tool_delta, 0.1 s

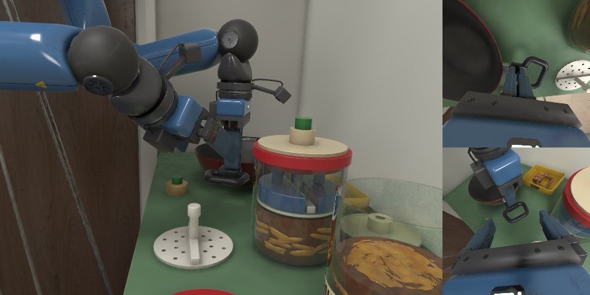R -22 122 527, 49 58 65, 80 0 -60, 94. L 27 170 619, 0 100 0, -22 0 -98, 8. Base. Camera 252, 1 23 97, 100 -3 0

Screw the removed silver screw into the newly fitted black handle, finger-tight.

R500500500 L500500500500500501506 B500500500
